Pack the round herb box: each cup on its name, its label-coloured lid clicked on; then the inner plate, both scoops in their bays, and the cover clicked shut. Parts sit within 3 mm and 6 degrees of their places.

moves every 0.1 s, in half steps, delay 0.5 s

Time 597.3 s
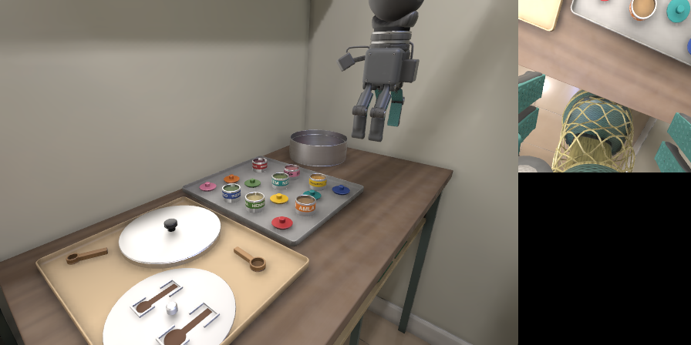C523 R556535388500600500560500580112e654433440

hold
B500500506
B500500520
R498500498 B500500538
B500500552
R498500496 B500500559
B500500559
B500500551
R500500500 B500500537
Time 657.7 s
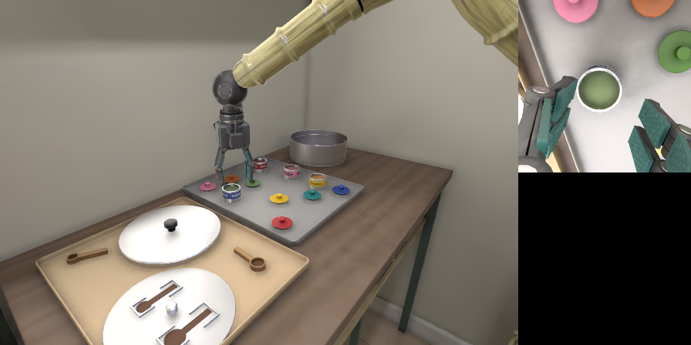C523 R483579436500600501595500530064e584460413

hold
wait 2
R500506502
R500514504
R500522504
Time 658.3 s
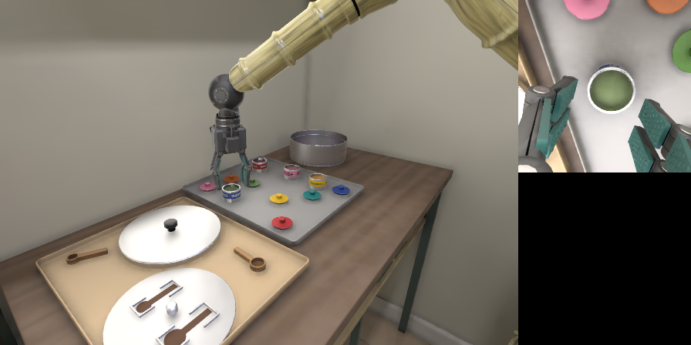C523 R481580435500600501595500530064e582462412

R502524502
R502520500
R500514500
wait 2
R502498500500500500460
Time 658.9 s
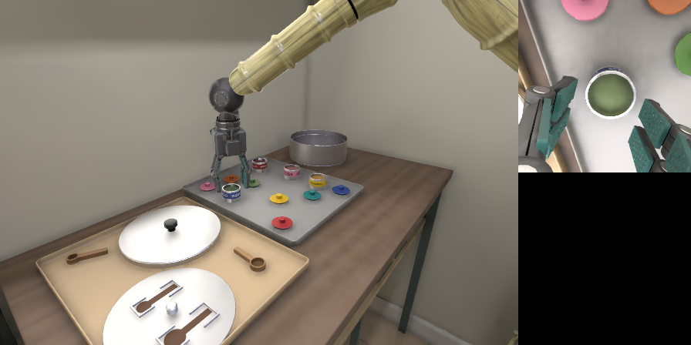C523 R481583436500600501595500530064e581463413

R502498500500500500460
R500500500500500500460
R500500500500500500490
R500500498500500500490
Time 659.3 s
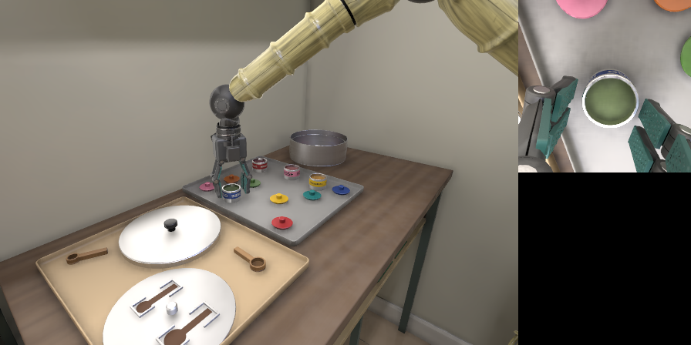C523 R481586436500600501595500530064e580465413

R500500498500500500490
hold
R500500500
hold
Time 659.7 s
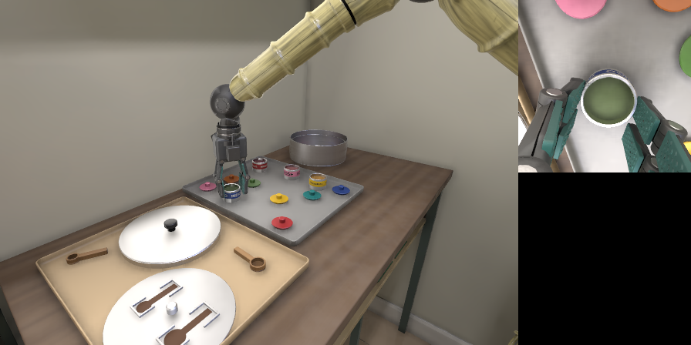C523 R481586436500600501595500530051e581464413

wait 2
R504490504
R511482513
R528470530e526476526
R543466547e538466535
R556464564500506500500
R565466573500514498500
R567468577500520498500
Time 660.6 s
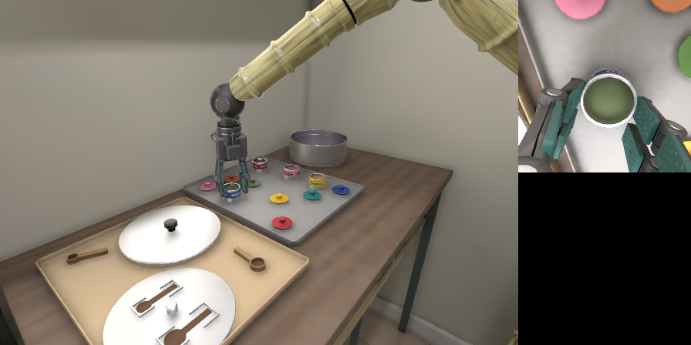C523 R482585436500600501595500530051e581464413

R567470579500524500500
R567472579500526500500
R567474577500526498500
R569476579500528498500
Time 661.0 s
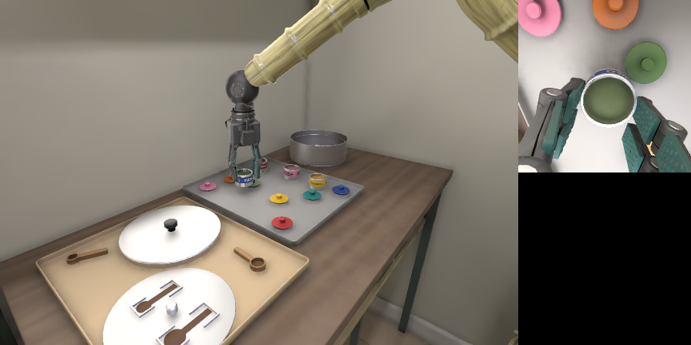C523 R492578448499600501596500527051e589457419

R567476579500528498500e542478527
R566476581502528498500e542480527
R567476579502526500500e540480523
R567476577500526500500
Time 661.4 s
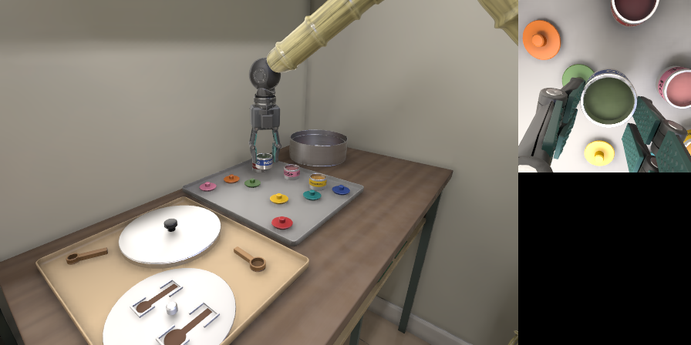C523 R507572464499600500600501509051e599449425

R568476581500526498500
R568478583500526498500
R568480581502526498500
R569482579502526498500
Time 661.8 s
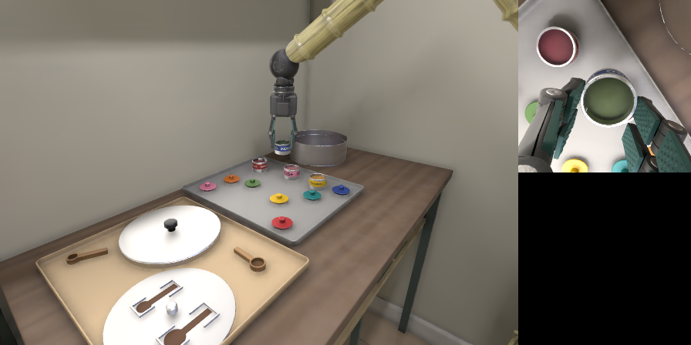C523 R522567482500600500599500488051e608444431

R568482581502528500500e534494528
R568486581500528500500
R568490581500526500500
R567496579500524498500
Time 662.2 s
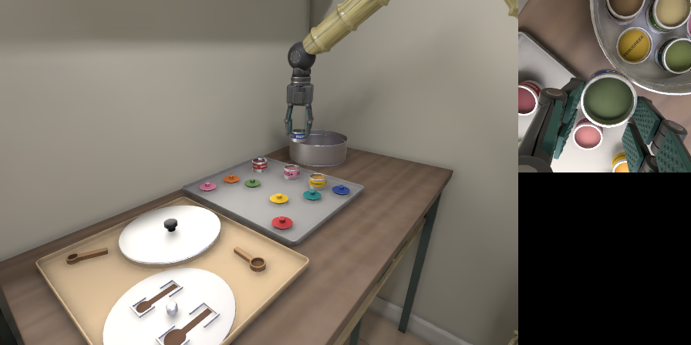C523 R537562499500600500595500468051e617441436

R563502575502524498500
R552516562502522498500
R537524545502516500500
R520526523500510500500
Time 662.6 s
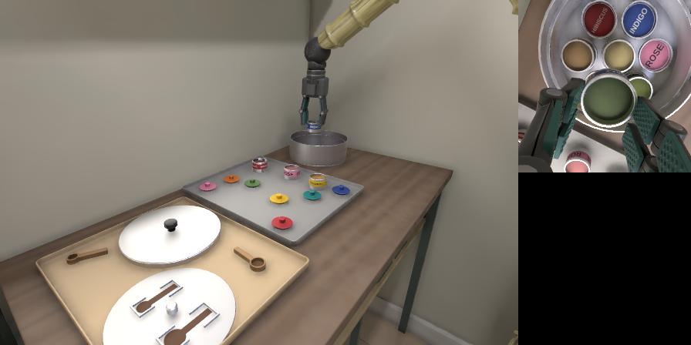C523 R553559517500600500586500450051e624439442

R509520509500508500500
R502510502
hold
hold
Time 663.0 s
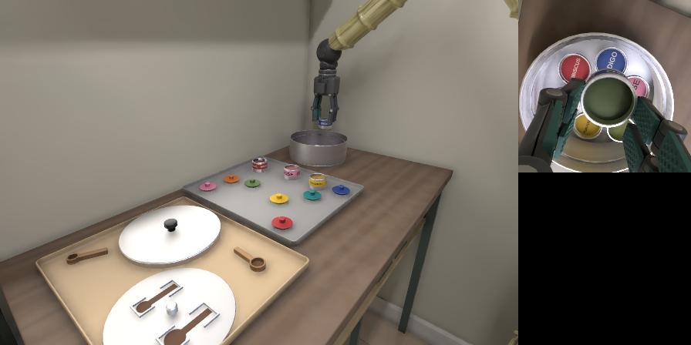C523 R565561531500600500577500436051e628441449

hold
hold
R498498496
hold
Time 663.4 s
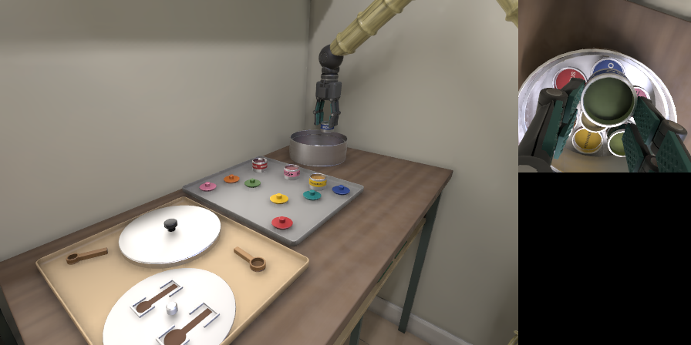C523 R567565534500600500574500432051e627443451

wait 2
R502508500
R502522500
R502546502e493518520
R502562502e488524525
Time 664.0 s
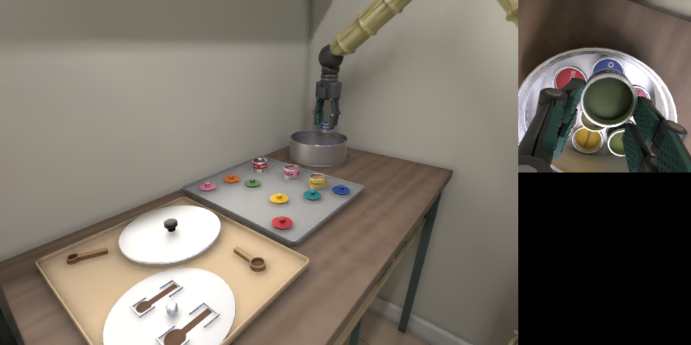C523 R567565533500600500574500432051e627443451

R502568502e484526525
R500558500e484524521
R500542498e487518513
R500528498e491512509
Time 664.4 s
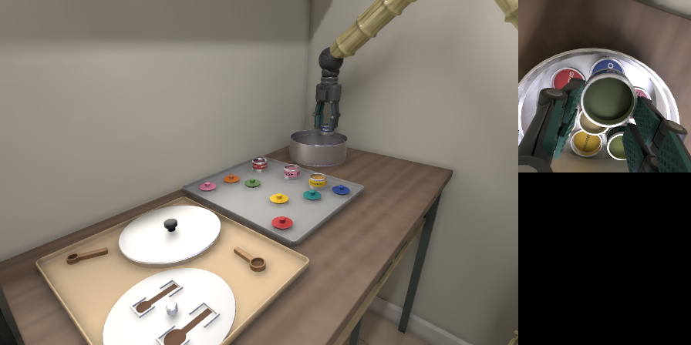C523 R567568534500600500574500432051e627444452

R500518498e495510508
R500514498e496508504
R500510500e498504504
Re500500502
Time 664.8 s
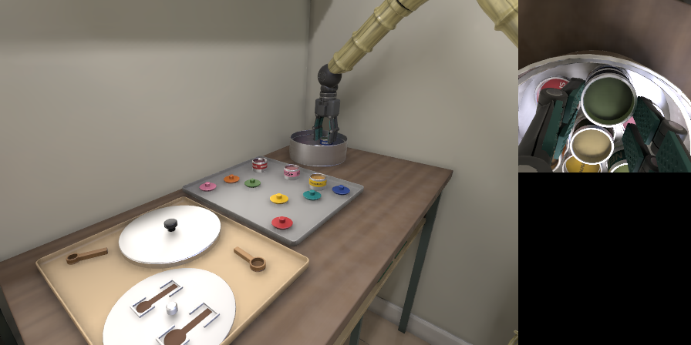C523 R568582534500600500574500432051e623449457

hold
hold
R500500500500500500510
R500500500500500500507
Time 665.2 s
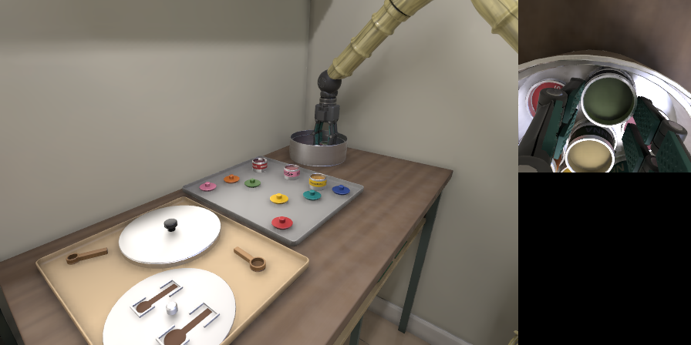C523 R568586534500600500574500432051e622452459

hold
hold
R500492498
R498482498
R495464492
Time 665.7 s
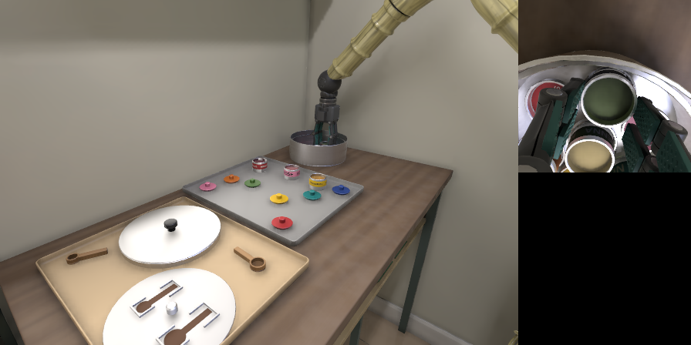C523 R568586534500600500574500432055e622452459

R489442483
R476432464500502500500
R462434441498506502500
R449450426494512506500e503470456
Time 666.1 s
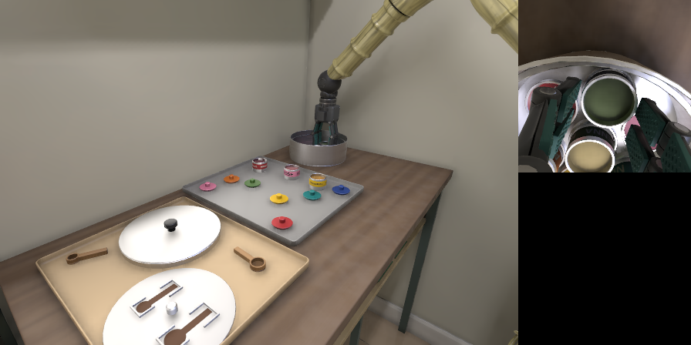C523 R568586534500600500574500432058e622452459

R444468418489518509500
R442484416489522511506
R440496414489522513500
R438502411489522513500
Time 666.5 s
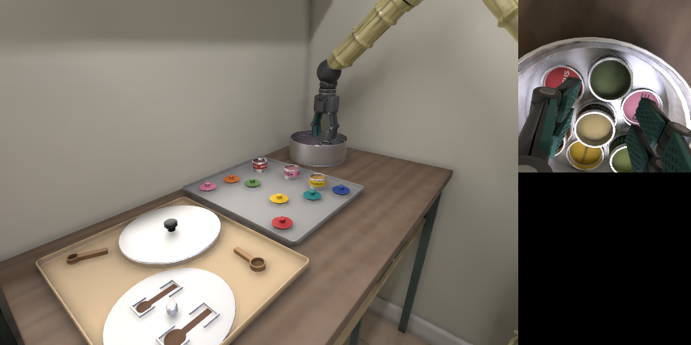C523 R565575530500600500573500432058e623446453

R442506414489522513500
R442510416489522515500
R442512414491522515500e499494484
R444516416491522515500
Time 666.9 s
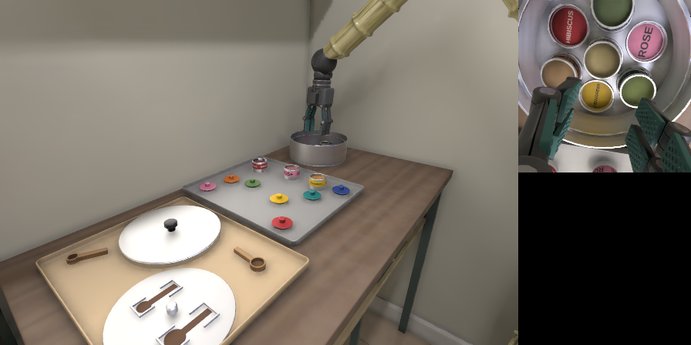C523 R553568513493600495564500423061e622441443

R446520418491522515500
R453524431493520514500
R464528443495516512500
R477528462497512510500
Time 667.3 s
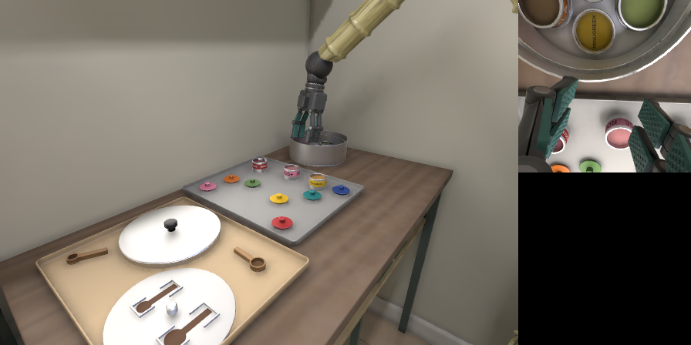C523 R540569495482598490551500414064e620439437

R487526481497508508500
R496518494498504504500
hold
hold
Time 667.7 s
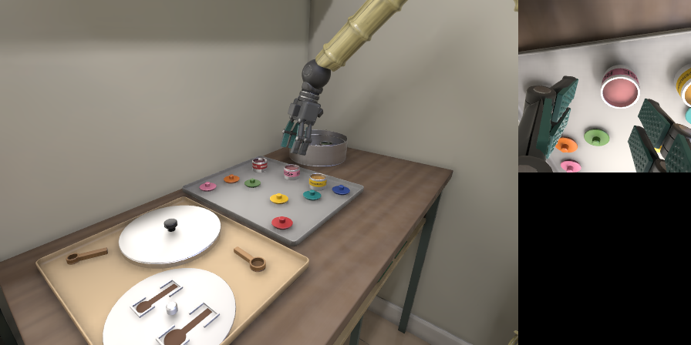C523 R528573478470595488536500407064e618438433

hold
R500506500
R500512502
R500518502
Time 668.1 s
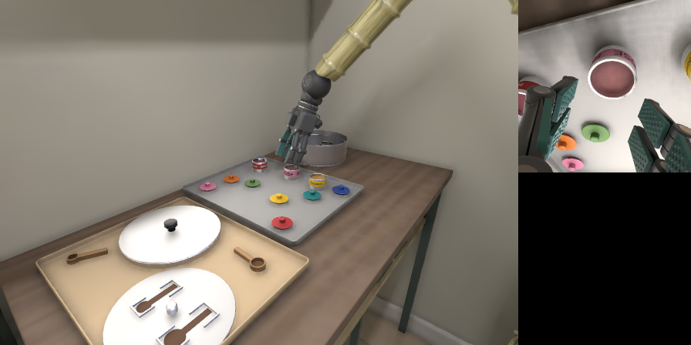C523 R525578473465593489530500405064e617440434

R502522502
R502520500
R500512500
R500504500
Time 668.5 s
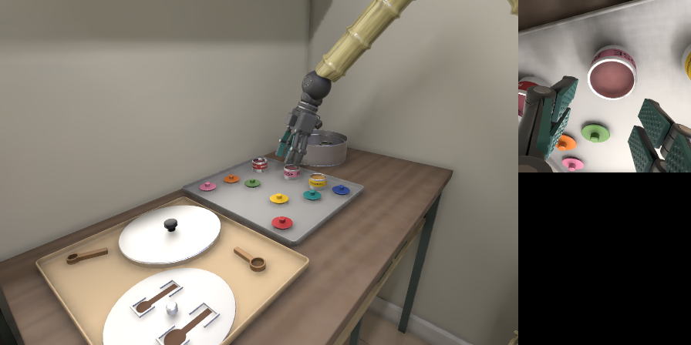C523 R524579473465593489530500405064e617440435

hold
R500500500500502500460
R500500500500502500460
R500500500500500500460
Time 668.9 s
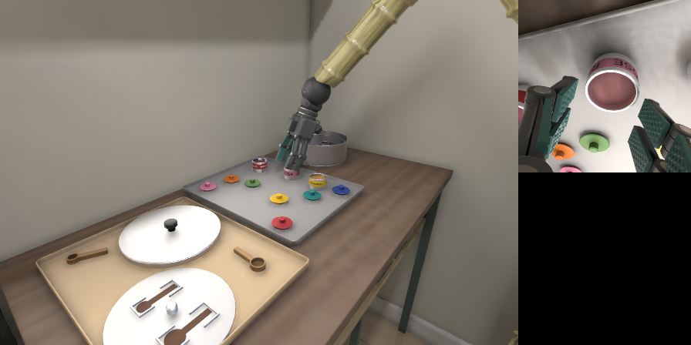C523 R525583473465593489530500405064e616442437

R500498500500500500460
R500498500500500500490
R500500498500500500490
R500500498500500500490
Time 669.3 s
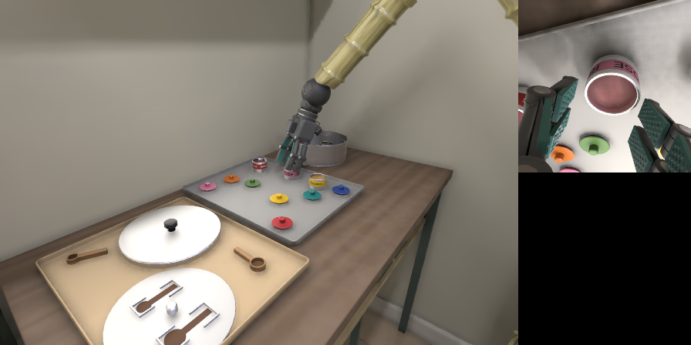C523 R525584473465593489530500405063e615442438

hold
hold
hold
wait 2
R500488500
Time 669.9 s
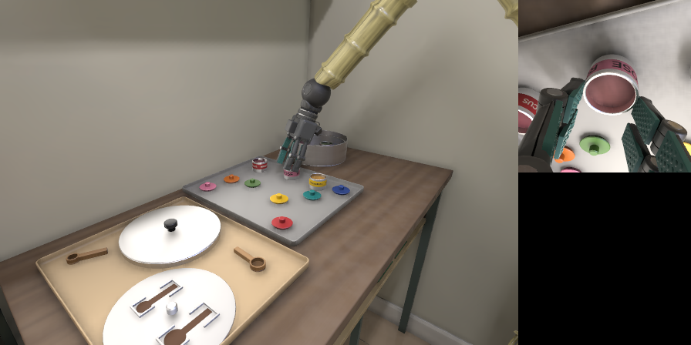C523 R525584473465593489530500405050e615442438

R502472502
R508448507
R517432515
R534426532500504500500
R550430552500510500500
R563444567500518500500e552472498
R569462573500524498500e546478501
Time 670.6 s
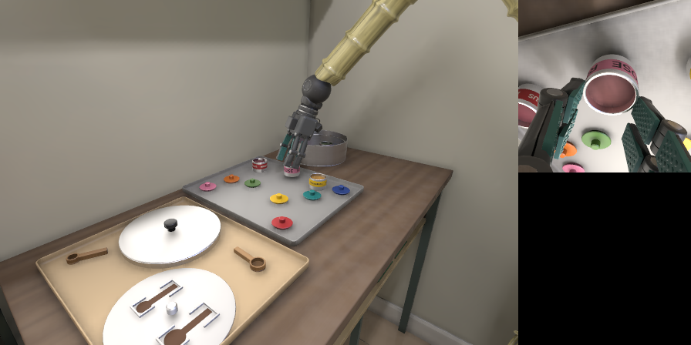C523 R525580474465593489530500404050e616441436

R571478577500526498500e538484505
R573488579500526500500
R577492580502528500500
R575496577502528498500
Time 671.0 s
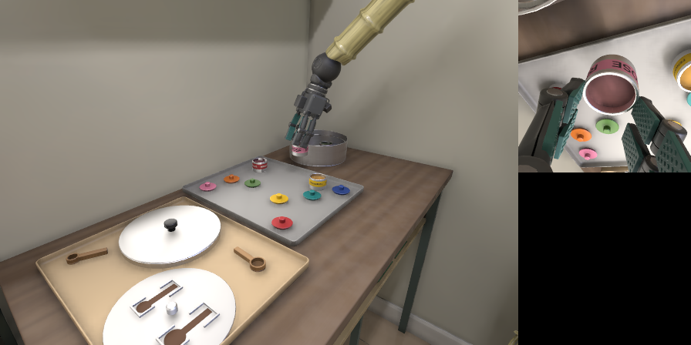C523 R534565482464593491525500403050e626434432

R573496575500526498500
R569500571500524498500
R560504564502522500500
R545508549502518500500
